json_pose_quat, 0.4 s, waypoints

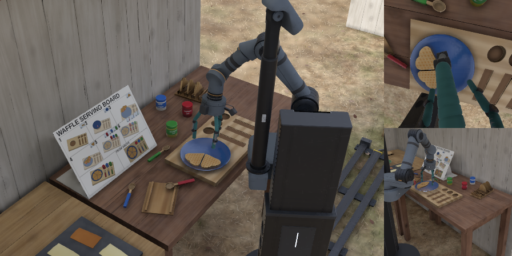R 216 362 90, -16 10 -98, 91 39 -11, 106. Base. Camera -1511 322 1468, 79 5 -61, 7 -100 0
{"arm": {"position": [0.216, 0.362, 0.090], "rotation": [0.093, -0.550, -0.830, 0.003], "gripper": 0.106}, "base": [0.000, 0.000, 0.000]}

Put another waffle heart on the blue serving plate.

{"arm": {"position": [0.334, 0.383, 0.102], "rotation": [0.250, -0.786, -0.565, 0.027]}}
